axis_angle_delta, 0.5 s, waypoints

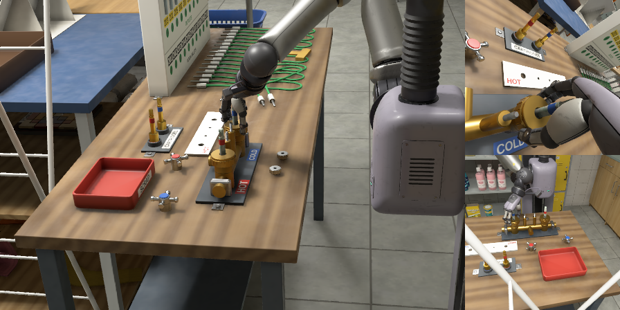R 422 -222 880, -1 0 -100, 66 -75 0, 46, tips 13 10 105, 20 69 105, 5 69 105, -8 36 47. Base. Camera 168 1147 1495, 17 -88 -44, -99 -16 -6

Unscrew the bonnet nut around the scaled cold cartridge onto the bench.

position: 0.0 0.2 0.0; rotation: 0.01 0.00 1.00 60.4; gripper: 3.2; thumb: 0.0 2.2 -0.4; index: -0.1 -1.3 -0.2; middle: 0.0 -1.3 -0.3; ring: 0.0 0.0 0.0
base: 0.0 0.0 0.0
